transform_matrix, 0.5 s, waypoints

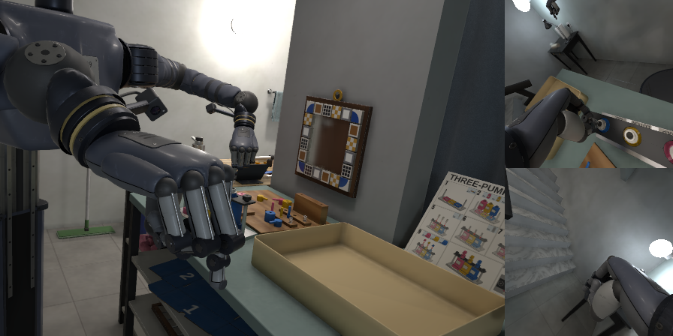R 688 -331 296, 43 1 -90, 90 -1 43, 0, tips 21 44 80, 18 47 124, 6 44 75, -10 40 66, -22 39 60. L 301 393 177, 0 0 -100, -53 85 0, 0, tips 15 -37 124, 16 -58 125, 7 -45 63, -10 -43 56, -22 -42 51. Base. Camera 838 -593 456, -43 88 -22, 88 46 12
right matrix: 0.001 0.903 0.429 0.688 1.000 -0.005 0.008 -0.331 0.010 0.429 -0.903 0.296; gripper: 0.000; thumb: 0.021 0.044 0.080; index: 0.018 0.047 0.124; middle: 0.006 0.044 0.075; ring: -0.010 0.040 0.066; little: -0.022 0.039 0.060
left matrix: -0.848 -0.529 -0.001 0.301 -0.529 0.848 -0.003 0.393 0.002 -0.002 -1.000 0.177; gripper: 0.000; thumb: 0.015 -0.037 0.124; index: 0.016 -0.058 0.125; middle: 0.007 -0.045 0.063; ring: -0.010 -0.043 0.056; little: -0.022 -0.042 0.051
base: 0.000 0.000 0.000

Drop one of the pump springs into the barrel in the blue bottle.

right matrix: 0.001 0.903 0.429 0.688 1.000 -0.006 0.009 -0.332 0.010 0.429 -0.903 0.296; index: 0.018 0.048 0.125; little: -0.023 0.038 0.060
left matrix: -0.848 -0.529 0.017 0.302 -0.530 0.848 -0.029 0.394 0.001 -0.034 -0.999 0.159; thumb: 0.016 -0.046 0.121; index: 0.018 -0.048 0.122; middle: 0.007 -0.045 0.062; ring: -0.010 -0.044 0.055; little: -0.022 -0.042 0.050
